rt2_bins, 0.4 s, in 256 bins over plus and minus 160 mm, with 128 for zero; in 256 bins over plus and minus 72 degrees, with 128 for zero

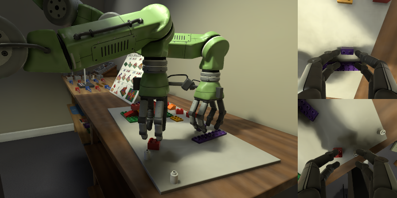R 366 -162 825, 0 0 -100, -56 -83 0, 43, tips 18 -29 147, 18 29 146, -18 28 147, -18 -29 146. L 586 -96 784, 0 0 -100, 99 14 0, 37, tips 18 26 147, 18 -27 147, -18 -27 147, -18 27 147. Base. Camera 174 -596 1018, 37 90 -23, 93 -38 0

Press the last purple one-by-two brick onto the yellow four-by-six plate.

0 128 128 128 128 128 128 170 128 128 128 128 128 128 128 128 128 128 128 128 128 128 126 128 128 128 227 128 121 126 128 137 125 128 137 125 128 119 125 128 128 128
